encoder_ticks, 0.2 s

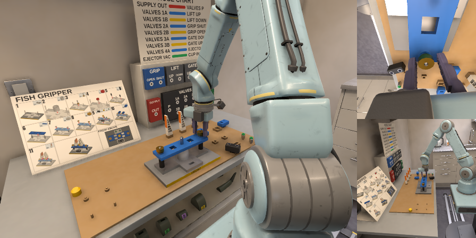R joints 41 27 19 124 -25 37 -124, 425 -176 103, 0 0 -100, 97 25 0, 33. Torso joints 516. Base. Camera -29 252 410, 76 -53 -37, -59 -80 -6
2511,2353,2259,3460,1763,2466,635,33,516,0,0,2048

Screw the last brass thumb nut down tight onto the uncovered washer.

2574,2372,2337,3446,1683,2489,389,34,516,0,0,2048
